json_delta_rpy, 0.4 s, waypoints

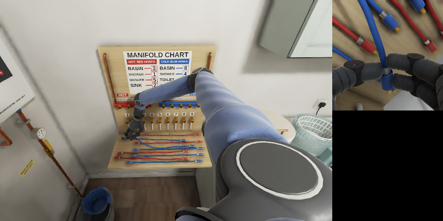R 849 -512 90, 16 24 -96, 8 96 25, 6, tips 0 -17 159, 15 7 160, -15 17 160. Base. Head -48 37. Camera 117 -75 967, 53 -59 -60, -74 -67 0

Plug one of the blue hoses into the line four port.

{"arm": {"position": {"x": -26.3, "y": -37.9, "z": 27.8}, "rotation": {"roll": 6.5, "pitch": 1.7, "yaw": -20.0}, "grip": 0.00, "thumb": {"thumb_x": 0.0, "thumb_y": 12.1, "thumb_z": -7.0}, "index": {"index_x": 0.0, "index_y": -10.0, "index_z": -5.0}, "middle": {"middle_x": 0.0, "middle_y": -10.0, "middle_z": -5.0}}}
